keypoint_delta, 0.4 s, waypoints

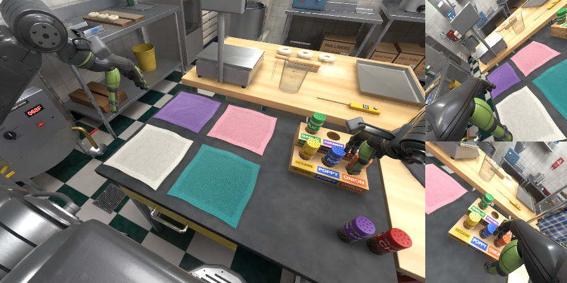R 385 404 295, 0 100 1, 43 -1 90, 62, tips 15 9 125, 24 85 126, 7 85 125, -10 41 66, -21 39 60. L -225 285 420, 0 100 0, -42 0 -91, 96, tips 15 12 123, 21 -106 124, 4 -106 125, -13 -107 122, -28 -104 102. Base. Head 25 48. Camera 1413, 0 74 67, 100 0 0

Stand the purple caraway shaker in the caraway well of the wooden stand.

R499505429499499494502500503t500500500i500500500m500501500r500500500l499500500 L500500500
